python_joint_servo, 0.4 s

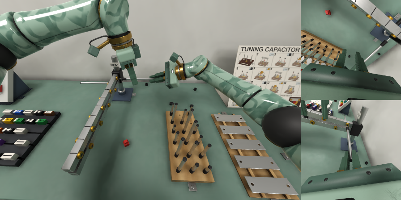R joints 97 2 -79 48 -63 60 -115, 648 148 143, -1 91 -41, 83 23 50, 9. L joints 124 45 -89 101 -109 111 -37, 537 189 204, 8 -16 -98, 85 53 -2, 28. Torso joints 192. Base. Head 17 43. Camera 214 24 429, 70 22 -68, 29 -96 0
right.servo_j([1.690, 0.041, -1.380, 0.846, -1.108, 1.048, -2.008])
right.gripper.move(0.009)
left.servo_j([2.166, 0.788, -1.558, 1.754, -1.906, 1.937, -0.638])
left.gripper.move(0.028)
torso.move(0.192)
base.move(0.000, 0.000, 0.000)
head.move(0.299, 0.750)

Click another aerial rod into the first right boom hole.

right.servo_j([1.683, 0.031, -1.376, 0.855, -1.107, 1.019, -1.984])
right.gripper.move(0.000)
